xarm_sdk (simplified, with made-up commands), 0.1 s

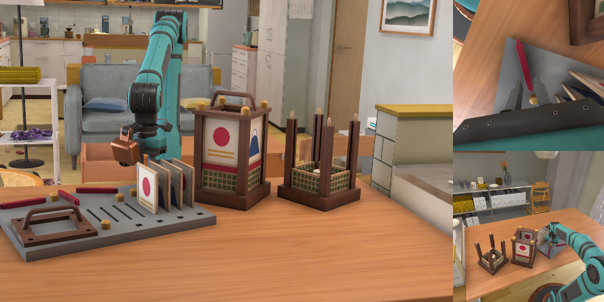R 382 -179 63, 0 1 -100, 81 59 0, 25. Camera 1846 -696 519, -86 45 -24, 46 89 3
arm.set_servo_cartesian([381.6, -178.8, 63.2, 179.9, -0.3, 126.4])
arm.set_gripper_position(193)

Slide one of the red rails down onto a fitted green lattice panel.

arm.set_servo_cartesian([380.4, -178.2, 49.8, 180.0, 0.3, 126.4])
